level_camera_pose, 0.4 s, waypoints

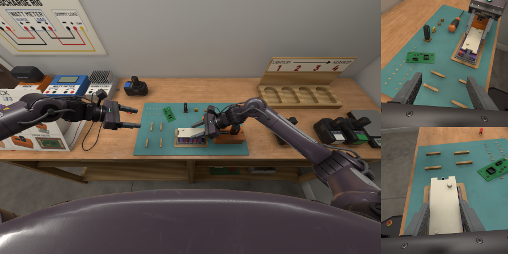R 17 569 328, -79 61 0, 0 0 100, 49. L -233 488 347, 74 61 27, 35 0 -94, 73. Base. Head 0 58. Camera 1529, 0 85 53, 100 0 0
R504642332421561500500500600049 L442622337574561527535500406073 B500500500 E500500

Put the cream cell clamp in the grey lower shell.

R504648332421561500500500600044 E499500
